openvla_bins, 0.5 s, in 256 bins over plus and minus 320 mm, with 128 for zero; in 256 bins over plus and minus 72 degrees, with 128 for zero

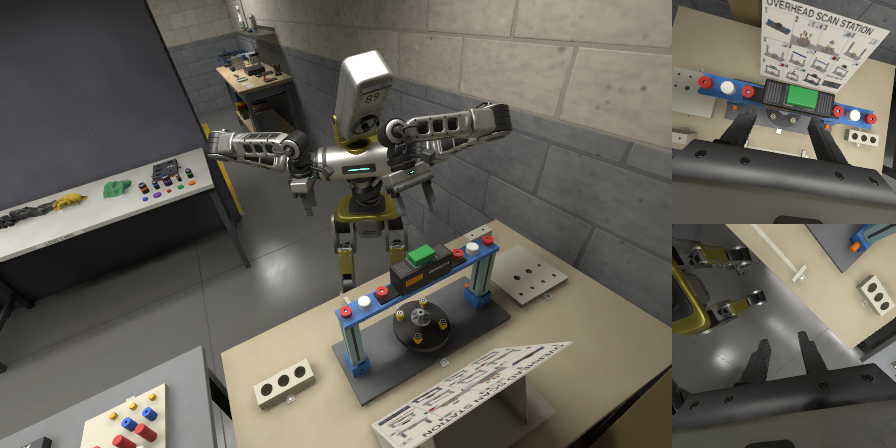R -77 -51 960, 15 77 62, -16 63 -76, 39. L 209 -25 777, 35 92 16, -89 38 -24, 71. Base. Camera 1685, -16 -77 -61

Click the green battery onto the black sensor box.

128 128 128 128 128 128 91 128 128 128 128 128 128 165 128 128 128
